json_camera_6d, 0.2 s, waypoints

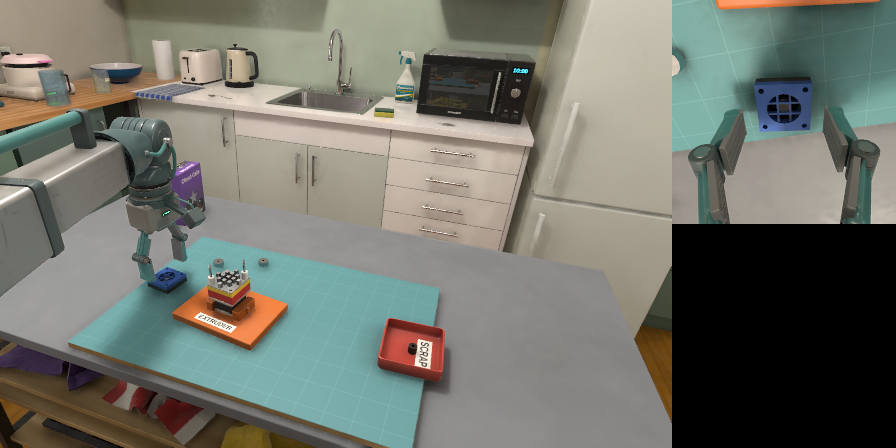R -310 73 741, -4 88 47, -43 41 -81, 63. Camera 1271, 4 -88 -47
{"arm": {"position": [-0.310, 0.073, 0.741], "rotation": [0.901, 0.238, -0.364, -0.432, 0.406, -0.805], "gripper": 0.063}}

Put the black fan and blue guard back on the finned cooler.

{"arm": {"position": [-0.310, 0.086, 0.747], "rotation": [0.897, 0.241, -0.371, -0.440, 0.403, -0.802], "gripper": 0.063}}
